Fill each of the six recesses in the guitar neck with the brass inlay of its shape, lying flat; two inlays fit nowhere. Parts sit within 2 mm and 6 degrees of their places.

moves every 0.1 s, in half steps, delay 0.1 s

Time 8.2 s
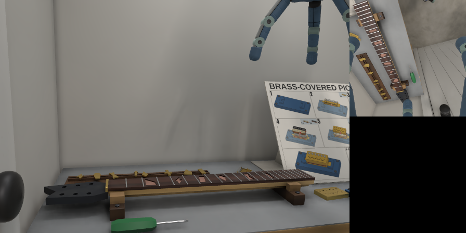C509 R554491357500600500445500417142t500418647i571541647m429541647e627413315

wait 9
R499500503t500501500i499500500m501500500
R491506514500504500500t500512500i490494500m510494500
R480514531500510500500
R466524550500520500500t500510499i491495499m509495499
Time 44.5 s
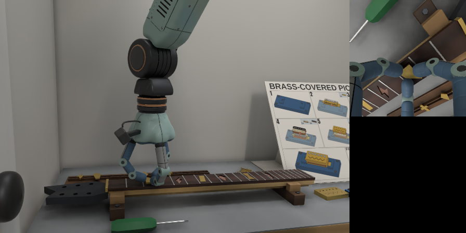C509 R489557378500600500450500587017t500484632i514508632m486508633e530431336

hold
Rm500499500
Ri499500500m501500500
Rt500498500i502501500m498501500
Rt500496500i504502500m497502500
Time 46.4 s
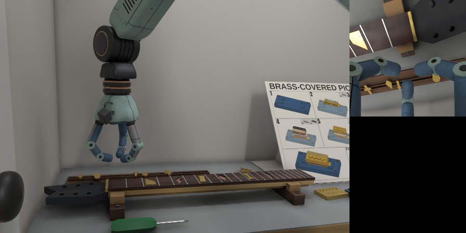C509 R467550390500600500412501547022t500481632i516509632m484509632e522439341

R416530548501426502500i501500500m499500500
R426538542501438502500i499499500m501499500
R442542533503452501500
R457542523503468501500
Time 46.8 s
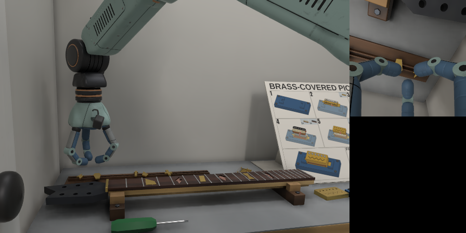C509 R449556400501600499400501497021t500481632i516509632m484509632e510457349

R473534515501482502500t500501500i500500501m500500501
R486526508
R493514505501498502500
hold
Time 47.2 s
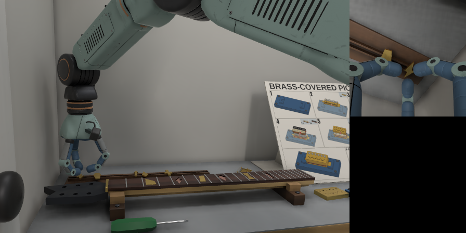C509 R444563403500600500401500485020t500482632i515509633m485509633e505467353

hold
hold
R495504504
R488506509
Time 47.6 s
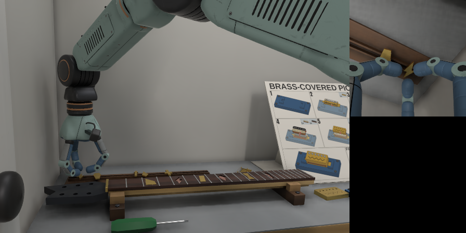C509 R443563404500600500401500484020t500482632i515509633m485509633e505468353

R490508508
R495508504
R498508501
R500510500
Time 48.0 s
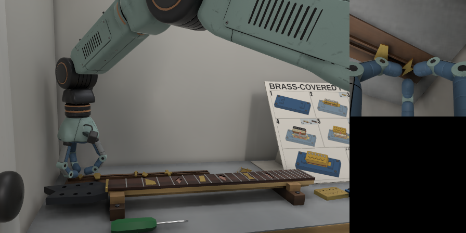C509 R442565405500600500401500484020t500482632i515509633m485509633e504471354

R500508500
hold
hold
Rt500504501i495497500m505497500
hold
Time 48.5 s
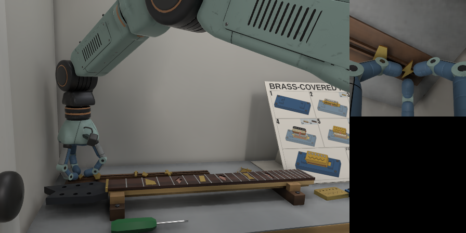C509 R442566405500600500401500484019t500482632i515509633m485509633e504472354

Rt500504500i495497499m505497499
Rt500505499i495497499m505497499
Rt500501499i498499499m502499499
hold
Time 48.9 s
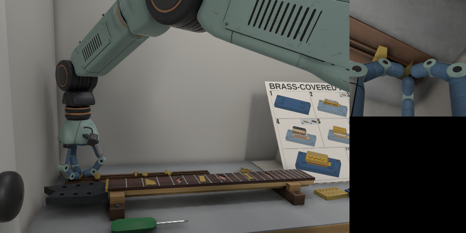C509 R442566405500600500401500484011t500486634i511507634m489507634e504472354

Ri499498498m501498498
hold
hold
R500492500
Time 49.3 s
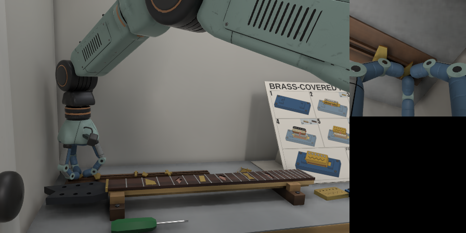C509 R442566405500600500401500484011t500485633i511507633m490506633e504472354

R502482499
R513470495
R531462490500502500500
R555458481500504500500
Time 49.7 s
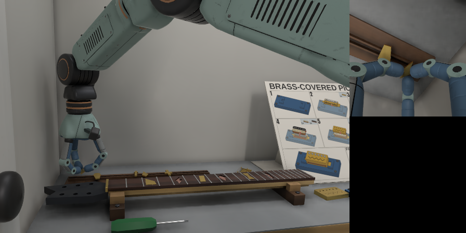C509 R444561404500600500401500485011t500485633i511506633m490506633e505468353

R576460475500504500500
R587464470500504500500
R591472469499506498500
R589480470499508498500
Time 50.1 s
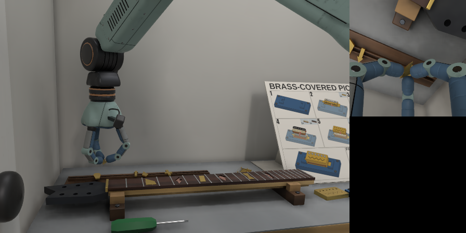C509 R461553398499600501401499488011t500485633i511506633m490506633e515450348

R591486469499508498500
R592490466499506498500
R593492468497506499500
R587498470497506499500
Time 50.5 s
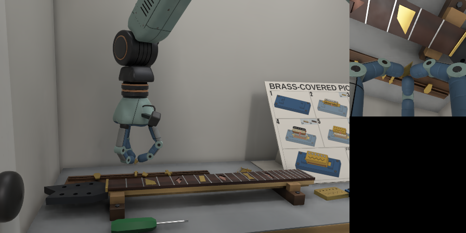C509 R481551391499600501400499493011t500485633i511506633m490506633e526437342

R577502472499504498500
R566504477
R553504482499502498500
R538506487
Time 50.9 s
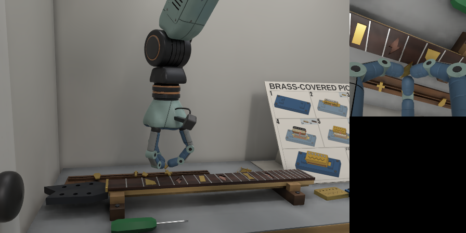C509 R497551385499600500400499496011t500485633i511506633m490506633e535429337

R525506492
R512502498
hold
hold
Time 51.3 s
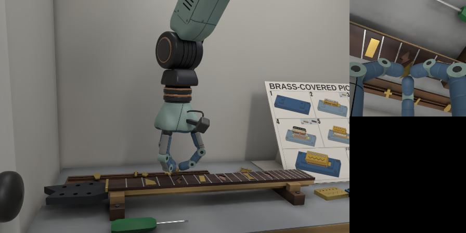C509 R502552384500600500400500497011t500485633i511506633m490506633e538428336

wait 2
R505510496
R510520492
R509520495
R504514499
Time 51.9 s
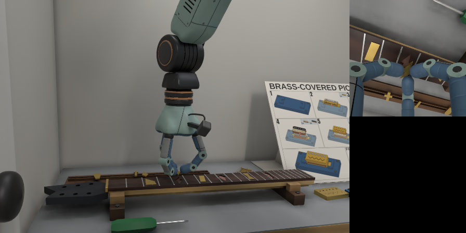C509 R503554383500600500400500497011t500485633i511506633m490506633e537428336

R500512500
R500510500
R500506500
hold
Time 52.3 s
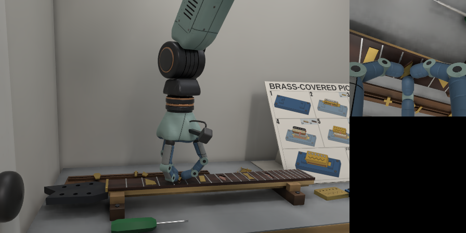C509 R503557383500600500400500497011t500485633i511506633m490506633e536429338

hold
Ri500499500m500499500
Rt500501500
Rt500499500i501501500m499501500
Rt500496500i503502500m497502500
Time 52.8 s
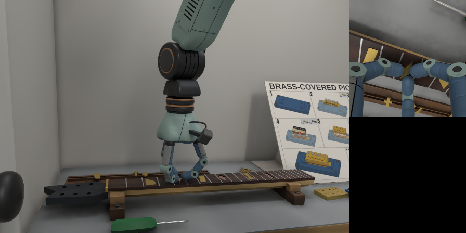C509 R503557383500600500400500497011t500485633i511506633m490506633e536429338

Rt500494500i505503500m495503500
Ri506503500m494503500
hold
Rt500500499
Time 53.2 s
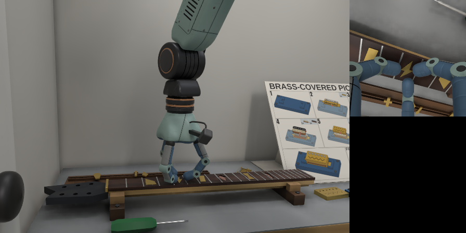C509 R503557383500600500400500497021t500480633i515509633m485509633e536429338

hold
hold
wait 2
R496486506500504500500
R488472513500510500500
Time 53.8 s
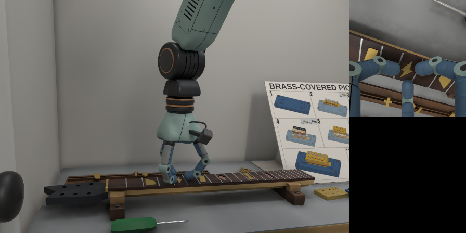C509 R503557383500600500400500497024t500479633i518510633m483510633e536429338

R474468527500522500500
R460470541500534500500
R450480554500548500500
R443490563500560500500
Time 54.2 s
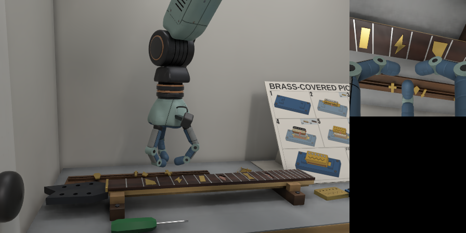C509 R496550390500600500402500518024t500479633i518510633m483510633e536430338

R441508564500564500500
R442520561503564501500
R450532554503558501500
R458540546501550502500
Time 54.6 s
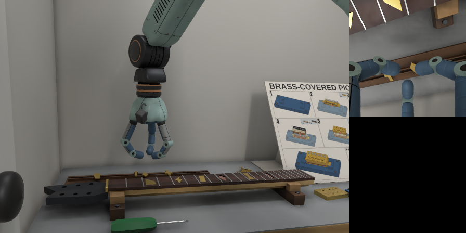C509 R484552404501600500421501561024t500480632i518510633m483510633e528439347

R468544534501536502500
R479540523501526502500
R488530513503514501500
R494522507
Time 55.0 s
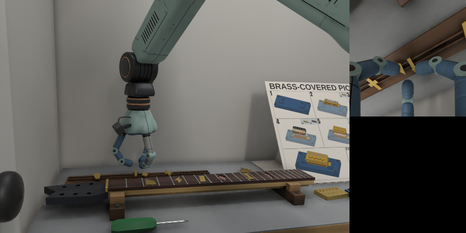C509 R478561411500600499439501579024t500480632i518510633m483510633e522449355

R497512503500502500500
R498504501
hold
hold
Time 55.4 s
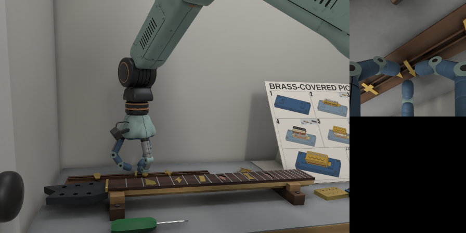C509 R477563411500600500440500580024t500480632i518510633m483510633e521452356

hold
R501508502
R501514504
R501514504500498500500
R501510502
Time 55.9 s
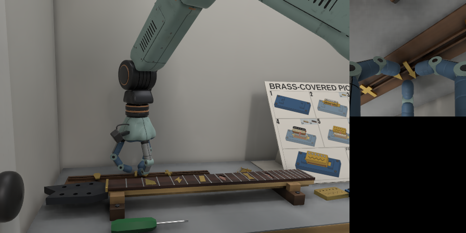C509 R477565412500600500440500580024t500480632i518510633m483510633e521453357

R502508499
hold
R500500500
hold
hold
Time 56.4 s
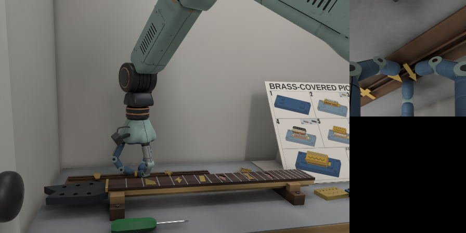C509 R477566412500600500439500579024t500480632i518510633m483510633e520453357

Rt500506500i495497500m505497500
hold
Rt500505500i495497500
Rt500504500i495497499m505497499
Rt500504500i495497499m505497499
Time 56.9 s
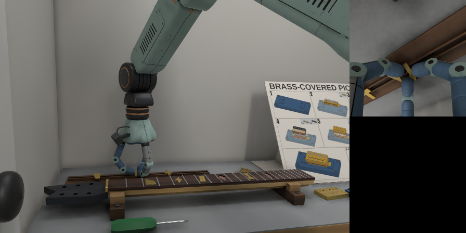C509 R477566412500600500439500579013t500485632i513507633m487507633e520453357

Rt500504500i495497500m505497500
Rt500504500i499500500m500501500
Rt500505500m500501499
Rt500501500i498499499m502500499
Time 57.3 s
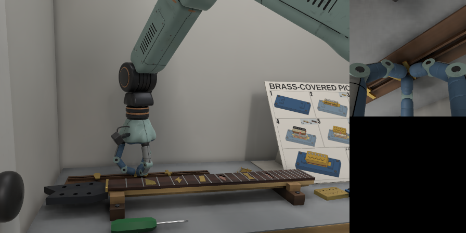C509 R477566412500600500439500579007t500490633i511506634m489505633e520453357

Rt500500499i496498498m504498499
hold
hold
R500494500m503500498
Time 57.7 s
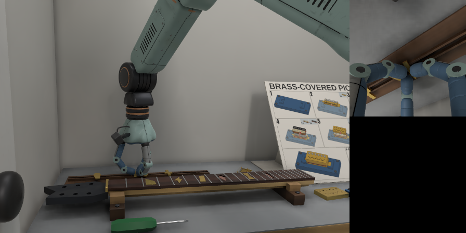C509 R477566412500600500439500579006t500490633i511506634m490504634e520453357

R502484499
R516468496
R533454491
R561446487
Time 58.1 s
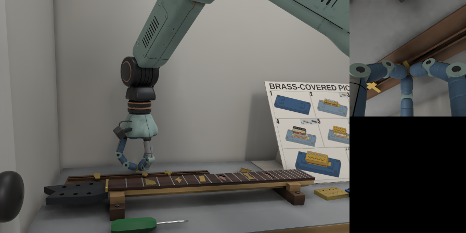C509 R479561411500600500439500579006t500490632i511506634m490504633e522451356

R585448482500498500500
R599458479500496500500
R605466478500496500500
R607474478499496498500
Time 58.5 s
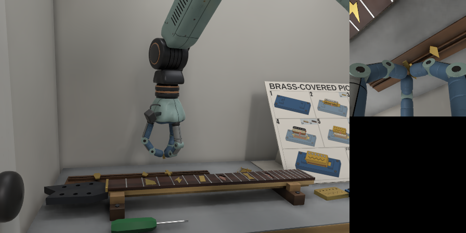C509 R498551407499600501438499578006t500490632i511506634m490504633e533438349

R607478478499494498500
R606484476
R608488475499496498500
R609492477499496498500
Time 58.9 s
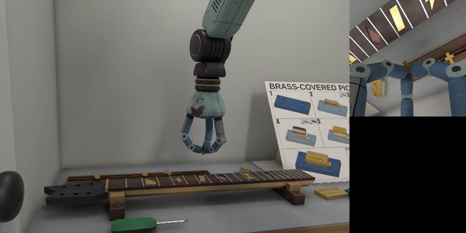C509 R522547402499600501435499576006t500490632i511506634m490504633e545428342

R607496478499496498500
R602500480499496498500
R593502481
R579504482499498498500
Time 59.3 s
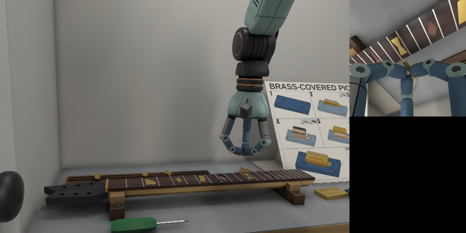C509 R545546397499600501433499574006t500490632i511506634m490504633e554423337

R561506487
R546506491
R530504495
R514502497
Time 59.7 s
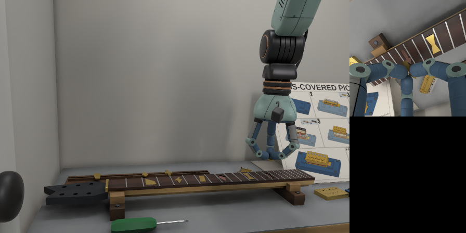C509 R557547394499600500432499574006t500490632i511506634m490504633e558421335

R504502499499500498500
hold
hold
hold
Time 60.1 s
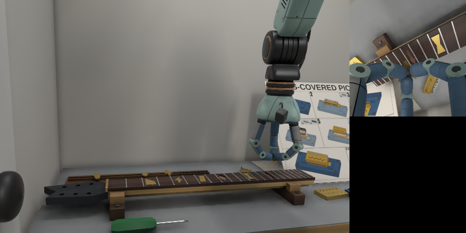C509 R558548394500600500432500574006t500490632i511506634m490504633e559421335

R498512501
R498524501500502500500
R498530501500504500500
R498532501
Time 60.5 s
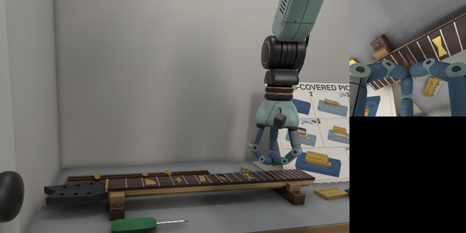C509 R558551394500600500433500574006t500490632i511506634m490504633e559422337

R498526501500502500500
R500516500
R500510500
R500508500
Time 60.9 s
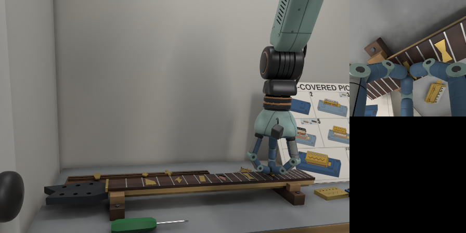C509 R558556394500600500434500575006t500490632i511506634m490504633e558425342

hold
R500502500
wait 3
Rt500499500i497499498m502500499
Rt500495500i501501498m498503499
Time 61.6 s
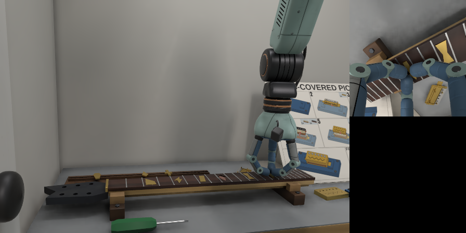C509 R558557394500600500434500575006t500490632i511506634m490504633e558425343

Rt500491501i505504499m494505500
Rt500491500i506504499m493506500
hold
Ri503502500
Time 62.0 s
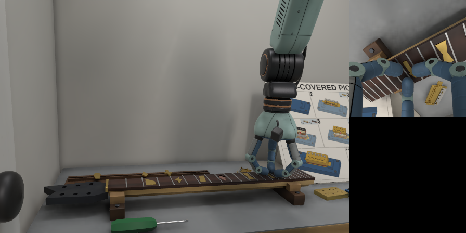C509 R558557394500600500434500575018t500482633i515508633m486508633e558425343

hold
Rm499500500
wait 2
R486488503500506500500t500502500i498499499m502499499
R469476508500514500500
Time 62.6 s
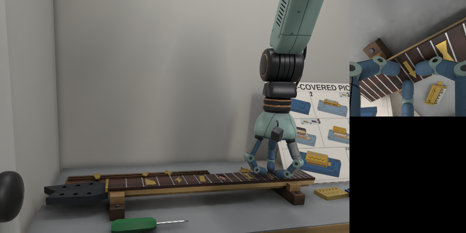C509 R558557394500600500434500575025t500480632i518510633m482510633e558425343

R444470511500532500500
R426472514500554500500
R413480519501574502500i500500501
R405486522501588502500
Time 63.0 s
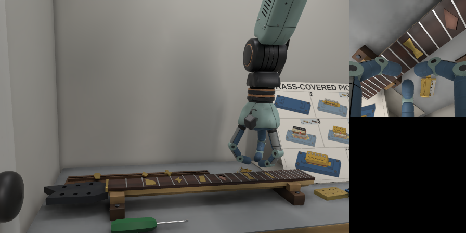C509 R547551396501600500454500589021t500481632i516509632m484509632e554424340

R408494518501594502500
R414498516501594502500m500500501
R418502517501594502500
R420504516501594502500
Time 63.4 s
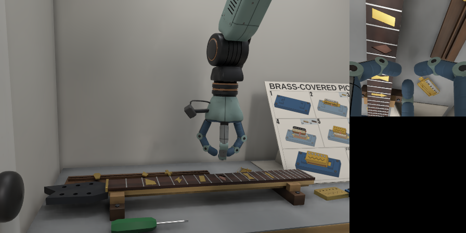C509 R527549400501600500521500598021t500482632i516509633m484509632e547427342

R420508516501594502500
R420510516501594502500
R418516517501592502500
R415522518501592502500
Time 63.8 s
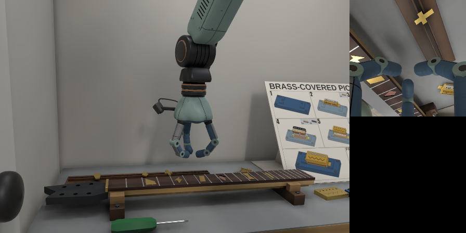C509 R510551404501600500580500561021t500482632i516509633m484509633e539432346

R415528518501586502500
R420532514501576502500
R434536513501560502500
R450534511501540502500
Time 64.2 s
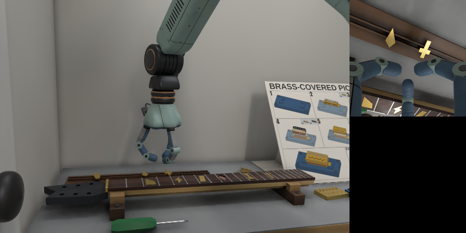C509 R491556408500600500600500501021t500482632i516509633m484509633e529441351

R466528507501522502500
R480522503
R492512501
R498504501502500499500
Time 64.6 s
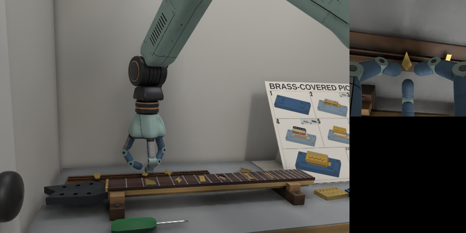C509 R483563409500600500598500481021t500482632i516509633m484509633e524448355

hold
R500500500500500500500
hold
hold
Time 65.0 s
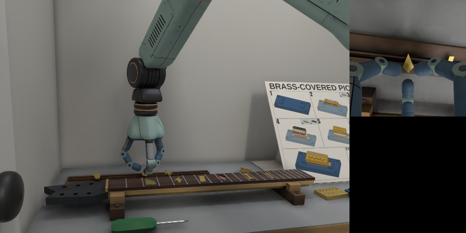C509 R483563410500600500598500481021t500482632i516509633m484509633e524448355

R501506497
R503514497
R501514497
R500510500
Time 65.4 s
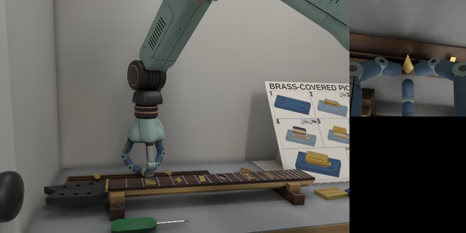C509 R483565409500600500598500481021t500482632i516509633m484509633e523449355

R500506500
hold
hold
Rt500505500i495497500m505497500
hold
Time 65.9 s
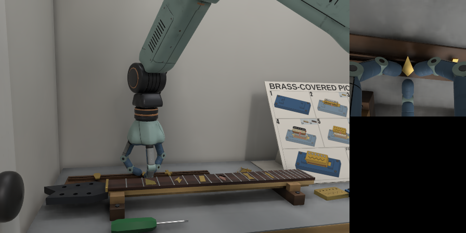C509 R483566409500600500598500481021t500482632i516509633m484509633e523450356

Rm505497499
Rt500504500i495497499m505497499
Rt500500499i498499498m502499498
hold
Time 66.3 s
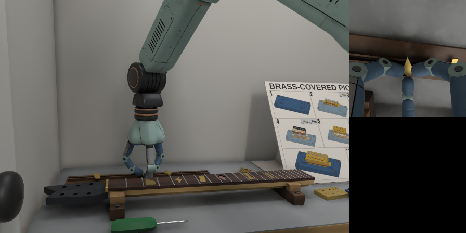C509 R483566409500600500598500481013t500486633i513507634m488507634e523449355

hold
Rt500501499
hold
hold
R500492500
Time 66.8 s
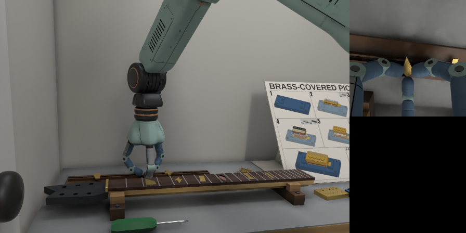C509 R483566409500600500598500481013t500485633i512507633m488507633e523450355

R502484499500498500500
R509472496500484500500
R519464493500466500500
R529462487500442500500
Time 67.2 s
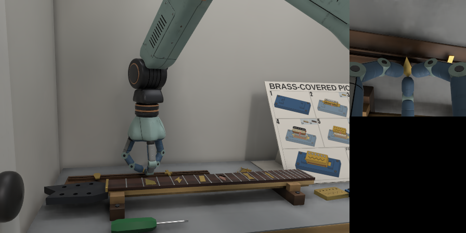C509 R484563409500600500599500486013t500485633i512507633m488507633e524447354

R537468484500424500500
R541474484499416498500m501499500
R539480485499414498500
R535484484497412499500
